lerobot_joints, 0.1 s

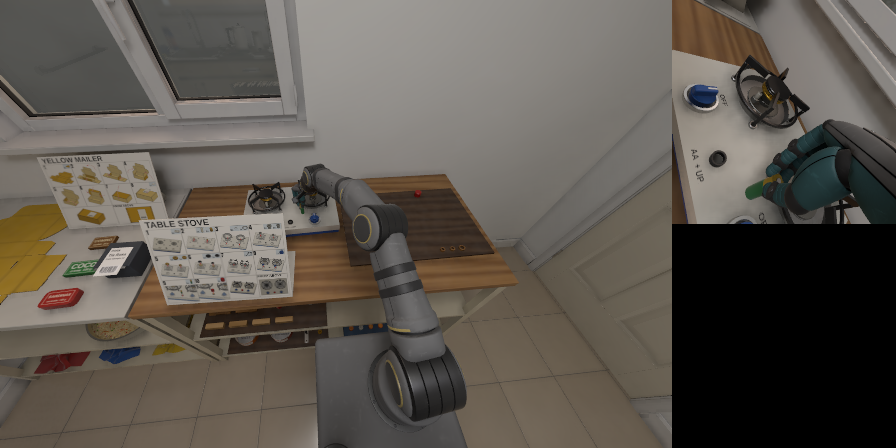R joints -6 58 23 55 -14 34 -10, 656 224 155, -1 0 -100, 85 53 -1, 6, tips 13 29 104, 20 46 106, 5 49 105. Torso joints 584. Base. Head -6 49. Camera 18 151 754, 66 -7 -75, -10 -100 0
{"j1.pos": -5.7, "j2.pos": 58.0, "j3.pos": 23.1, "j4.pos": 55.0, "j5.pos": -14.0, "j6.pos": 34.3, "j7.pos": -10.4, "grip.pos": 7, "thumb_x.pos": 13.1, "thumb_y.pos": 29.0, "thumb_z.pos": 104.2, "index_x.pos": 20.0, "index_y.pos": 45.7, "index_z.pos": 105.7, "middle_x.pos": 5.0, "middle_y.pos": 48.8, "middle_z.pos": 104.9, "t1.pos": 584.4, "forward.pos": 0.0, "left.pos": 0.0, "turn_left.pos": 0.0, "pan.pos": -5.7, "tilt.pos": 48.8}

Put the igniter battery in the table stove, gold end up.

{"j1.pos": -8.8, "j2.pos": 67.2, "j3.pos": 27.0, "j4.pos": 40.8, "j5.pos": -14.0, "j6.pos": 40.0, "j7.pos": -18.6, "grip.pos": 0, "thumb_x.pos": 13.6, "thumb_y.pos": 38.9, "thumb_z.pos": 100.9, "index_x.pos": 18.9, "index_y.pos": 41.5, "index_z.pos": 104.2, "middle_x.pos": 4.8, "middle_y.pos": 42.0, "middle_z.pos": 101.5, "t1.pos": 584.5, "forward.pos": 0.0, "left.pos": -0.2, "turn_left.pos": 0.0, "pan.pos": -5.7, "tilt.pos": 48.7}
